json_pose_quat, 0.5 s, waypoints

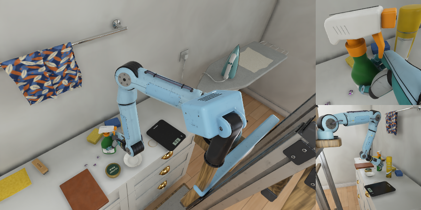R 648 227 92, 44 55 -71, 78 -62 0, 45, tips 15 17 124, 20 77 125, 4 77 125, -13 76 122, -27 73 109. Camera -37 527 1137, 51 -50 -70, -65 -76 6
{"arm": {"position": [0.648, 0.227, 0.092], "rotation": [0.164, -0.832, -0.404, -0.343], "gripper": 0.045, "thumb": [0.015, 0.017, 0.124], "index": [0.020, 0.077, 0.125], "middle": [0.004, 0.077, 0.125], "ring": [-0.013, 0.076, 0.122], "little": [-0.027, 0.073, 0.109]}}

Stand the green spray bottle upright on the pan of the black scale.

{"arm": {"position": [0.647, 0.226, 0.127], "gripper": 0.030, "thumb": [0.018, 0.043, 0.118], "index": [0.020, 0.063, 0.123], "middle": [0.004, 0.069, 0.123], "ring": [-0.012, 0.072, 0.121]}}
